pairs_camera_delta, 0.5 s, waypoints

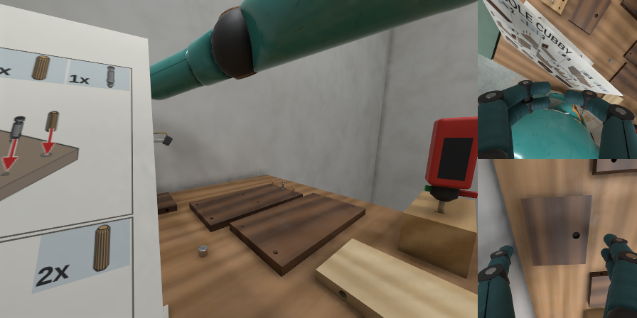R -260 69 430, 1 99 14, 56 11 -82, 126, tips 0 -75 145, 12 75 146, -12 74 146. L -189 -150 -28, -1 99 14, 46 -12 88, 17, tips 0 18 130, 12 -16 130, -12 -16 130. Base. Camera 197, 0 -99 -14

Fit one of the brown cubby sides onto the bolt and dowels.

R: position x=+3 y=+50 z=+7 rotation rx=+0.1 ry=+0.6 rz=+0.2 thumb thumb_x=+0 thumb_y=+0 thumb_z=+0 index index_x=+0 index_y=+0 index_z=+0 middle middle_x=+0 middle_y=+0 middle_z=+0 | L: position x=+0 y=+0 z=+0 grip=+1 thumb thumb_x=+0 thumb_y=+0 thumb_z=+0 index index_x=+0 index_y=+0 index_z=+0 middle middle_x=+0 middle_y=+0 middle_z=+0
